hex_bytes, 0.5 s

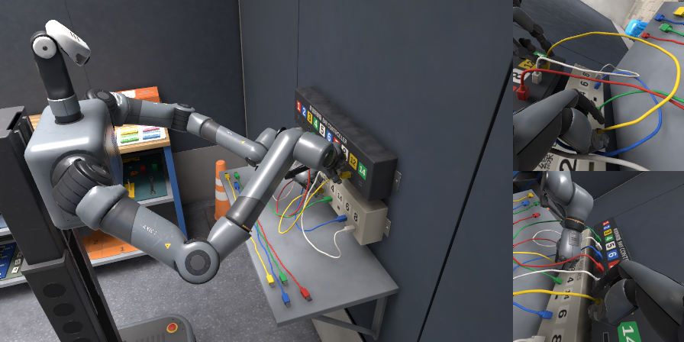R 202 591 867, 49 86 14, 6 -20 98, 8, tips 17 29 124, 25 63 125, 6 43 75, -13 40 66. L 160 751 1010, 48 87 14, -58 19 80, 8, tips 17 -29 124, 25 -63 125, 6 -44 75, -13 -40 67. Base. Camera 870, -2 55 84, 100 4 0

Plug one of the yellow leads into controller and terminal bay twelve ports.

800800800800800800FFF80184A8017F87B1802800800800800800800800800800800800800FFF8017B58017F687B803800800800800800800800800800
